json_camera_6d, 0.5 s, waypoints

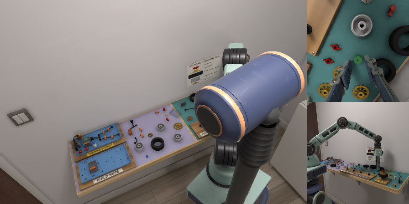R 477 -78 1379, 11 71 69, -92 -19 34, 33. Base. Camera 1005, -11 -71 -70
{"arm": {"position": [0.477, -0.078, 1.379], "rotation": [-0.368, 0.675, -0.640, -0.924, -0.185, 0.336], "gripper": 0.033}, "base": [0.000, 0.000, 0.000]}

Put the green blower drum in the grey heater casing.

{"arm": {"position": [0.479, -0.064, 1.393], "rotation": [-0.365, 0.675, -0.641, -0.925, -0.181, 0.336], "gripper": 0.033}, "base": [0.000, 0.001, 0.000]}
